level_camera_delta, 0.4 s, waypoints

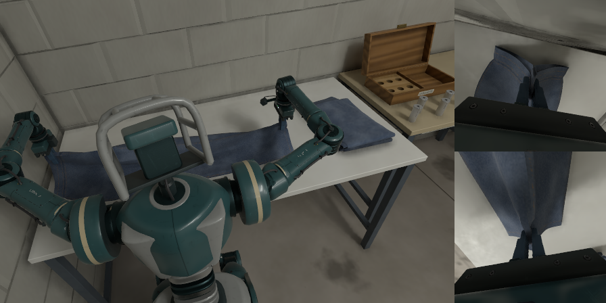R 189 766 987, -1 100 3, -20 -3 98, 8. L -768 757 831, 1 100 2, -23 -2 97, 7. Base. Camera 1673, -5 67 74, 100 7 0

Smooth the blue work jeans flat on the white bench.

R503468508506499502498 L502468499506499502498 B500500500
